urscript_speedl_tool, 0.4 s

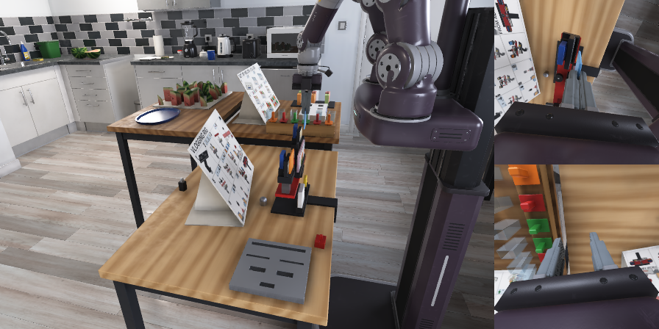R 250 367 1377, -1 100 0, -13 -1 -99, 43. L 193 310 1075, -1 100 -2, 97 0 -24, 3. Base. Camera 607, -2 43 90, 100 3 0

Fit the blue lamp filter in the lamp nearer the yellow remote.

speedl(in_tool([0.000, 0.001, 0.000, 0.00, 0.00, 0.00]), a=5) # right
rq_move(138) # right
speedl(in_tool([0.019, -0.004, 0.087, 0.00, 0.00, 0.04]), a=5) # left
rq_move(255) # left
set_base([0.000, 0.000, 0.000])
